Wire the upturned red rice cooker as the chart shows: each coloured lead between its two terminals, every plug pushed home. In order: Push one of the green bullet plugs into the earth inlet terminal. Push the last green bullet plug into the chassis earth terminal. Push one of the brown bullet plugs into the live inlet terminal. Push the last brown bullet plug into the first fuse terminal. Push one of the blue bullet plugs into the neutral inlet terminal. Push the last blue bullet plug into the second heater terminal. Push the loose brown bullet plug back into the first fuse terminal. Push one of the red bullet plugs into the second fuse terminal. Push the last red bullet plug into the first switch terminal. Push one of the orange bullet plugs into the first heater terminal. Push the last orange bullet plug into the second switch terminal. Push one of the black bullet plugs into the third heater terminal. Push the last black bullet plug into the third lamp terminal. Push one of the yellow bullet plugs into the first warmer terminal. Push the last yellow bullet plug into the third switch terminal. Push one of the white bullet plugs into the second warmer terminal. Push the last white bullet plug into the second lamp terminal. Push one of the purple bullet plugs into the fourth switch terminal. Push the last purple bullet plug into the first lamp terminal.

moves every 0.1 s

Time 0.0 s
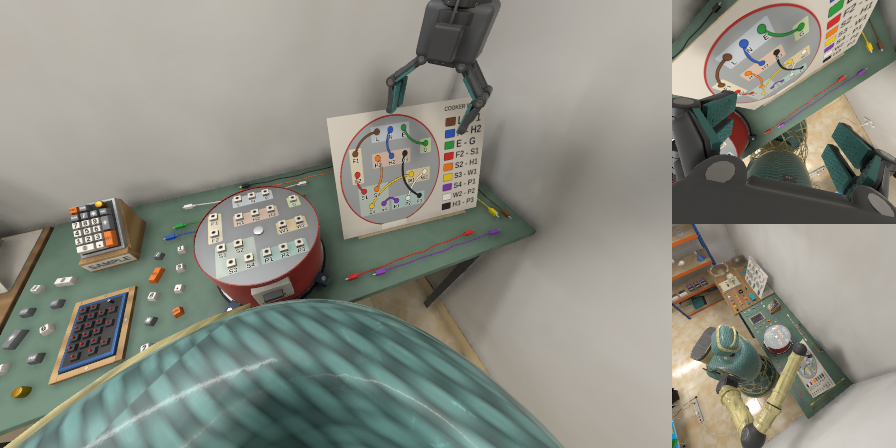C553 R537547347500600500585500447112e627489267 E533552

hold
B498500503
B491500511
B483500522
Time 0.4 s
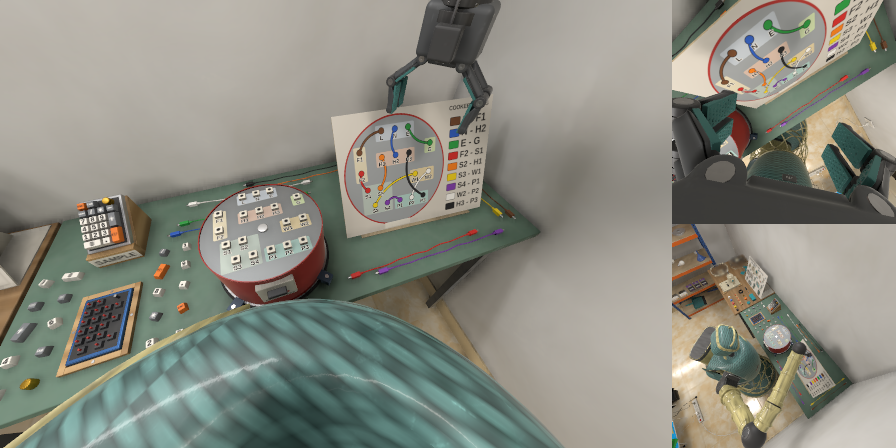C553 R537547347500600500585500447112e628489267 E533552

R497499499 B475499533
B467499543
R498500500 B459498551
B452497560
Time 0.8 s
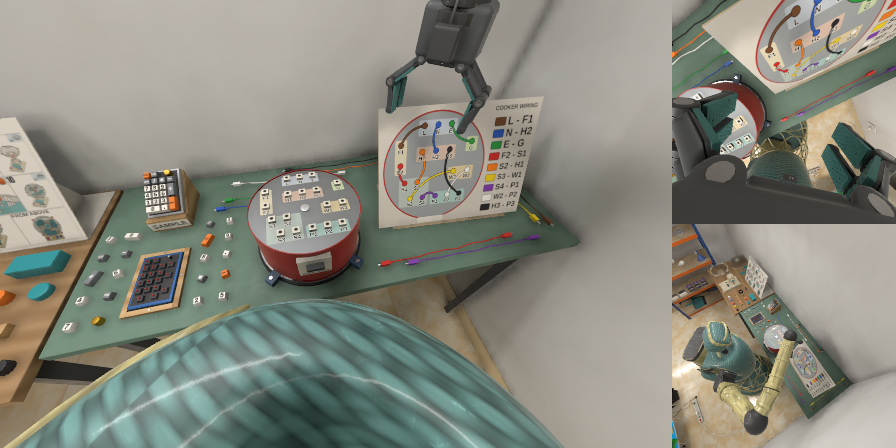C553 R537547348500600500585500447112e629489266 E533552

B448497566
R499500500 B443496571
B440496575
B437496577
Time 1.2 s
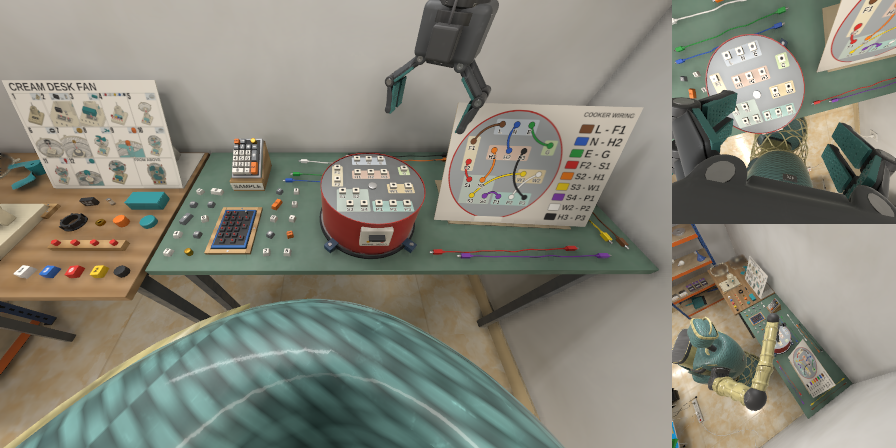C553 R537547347500600500585500447112e630488266 E533552

B436495579
B438495579
B440496575
B442496571
